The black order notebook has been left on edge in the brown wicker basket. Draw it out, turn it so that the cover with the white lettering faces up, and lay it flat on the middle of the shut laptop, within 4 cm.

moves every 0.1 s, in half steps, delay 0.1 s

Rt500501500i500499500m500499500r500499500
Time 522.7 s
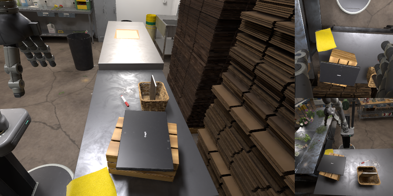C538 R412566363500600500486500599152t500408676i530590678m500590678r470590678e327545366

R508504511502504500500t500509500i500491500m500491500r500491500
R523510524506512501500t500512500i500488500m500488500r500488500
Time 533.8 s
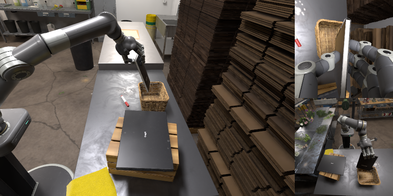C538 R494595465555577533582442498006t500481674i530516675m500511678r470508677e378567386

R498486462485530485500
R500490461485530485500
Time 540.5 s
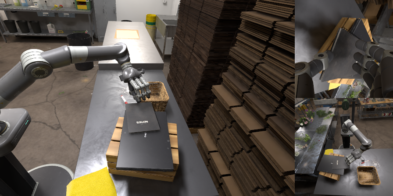C538 R499633423543571444544429444045t500464676i530533678m500533678r470533678e387581408

R512500438507500505500
R512500440507500505500
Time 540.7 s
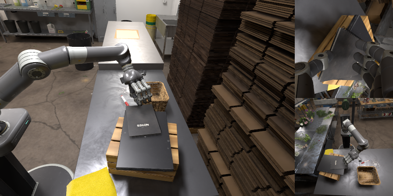C538 R501633417542574447545432442045t500464676i530533678m500533678r470533678e387579403

R513502442507500505500t500501499e506498458
R512502440507500505500e506500458
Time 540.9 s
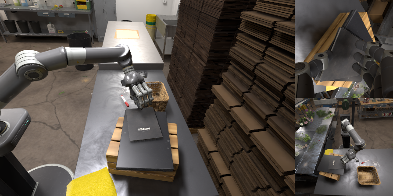C538 R502633411540576449547435440045t500464676i530533678m500533678r470533678e387578399

R512502438507500505500e505498462
R511500445505500505500e504498469
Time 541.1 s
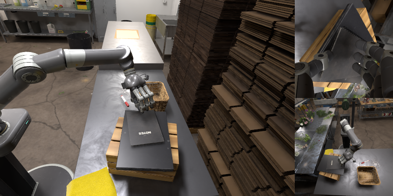C538 R503633404539578451548437439044t500465676i530533678m500533678r470533678e388578395

R509500453505500503500e505500473
R507502466505500503500
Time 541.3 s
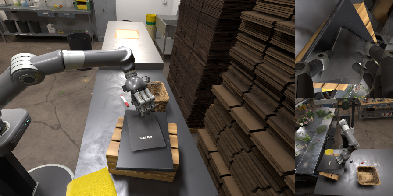C538 R504633398537580452549440437044t500465675i530533678m500533678r470533678e388578391

R505502476
hold
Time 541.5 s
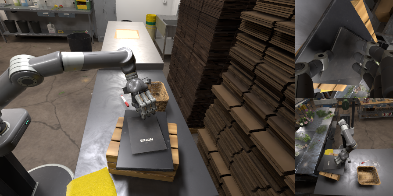C538 R505633395536581454550441436044t500465675i530533678m500533678r470533678e389578388

R502500498
R500500500t500499501
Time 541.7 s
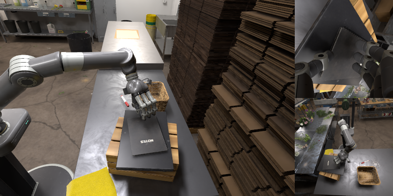C538 R505633394536581454550441436044t500465676i530533678m500533678r470533678e389579388

hold
R498498500t500495501i500504500m500505500r500505500
R495486505t500485500i500513500m500513500r500513500
R490468512t500476500i500521500m500521500r500520500
